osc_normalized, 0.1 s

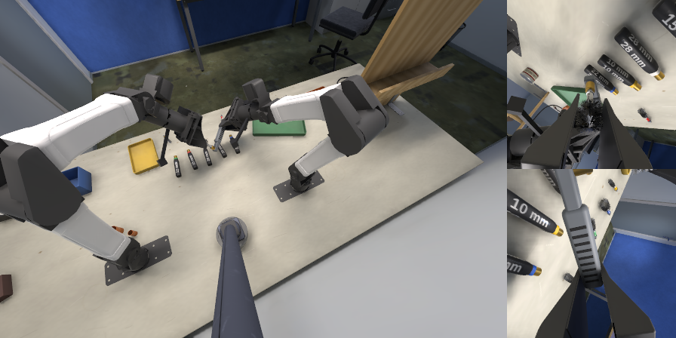R 368 -119 101, 64 55 -53, 22 54 81, 21. L 306 -19 119, -10 -67 -74, 88 29 -38, 28. Camera -102 -28 626, 42 -20 -88, -43 -90 0

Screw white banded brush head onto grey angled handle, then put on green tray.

[0.002, 0.005, 0.008, 0.006, -0.008, 0.005, 0.57, 0.012, 0.003, 0.005, -0.050, -0.175, -0.257, 0.32]
